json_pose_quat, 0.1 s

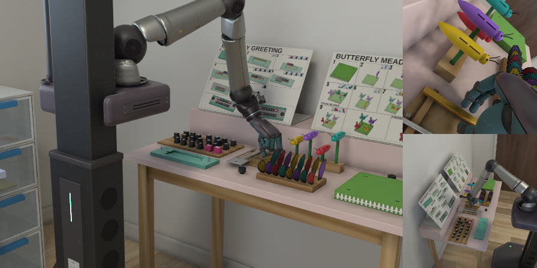R 541 -204 30, 1 0 -100, 1 -100 0, 21, tips 15 29 124, 24 64 126, 6 65 125, -10 40 67, -21 39 59. Base. Camera -1005 -1055 589, 77 57 -27, 60 -80 2
{"arm": {"position": [0.541, -0.204, 0.030], "rotation": [0.000, -1.000, -0.005, -0.005], "gripper": 0.021, "thumb": [0.015, 0.029, 0.124], "index": [0.024, 0.064, 0.126], "middle": [0.006, 0.065, 0.125], "ring": [-0.010, 0.040, 0.067], "little": [-0.021, 0.039, 0.059]}, "base": [0.000, 0.000, 0.000]}

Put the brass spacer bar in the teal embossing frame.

{"arm": {"position": [0.542, -0.204, 0.026], "rotation": [0.000, -1.000, -0.003, -0.001], "thumb": [0.015, 0.028, 0.125], "little": [-0.021, 0.039, 0.060]}}
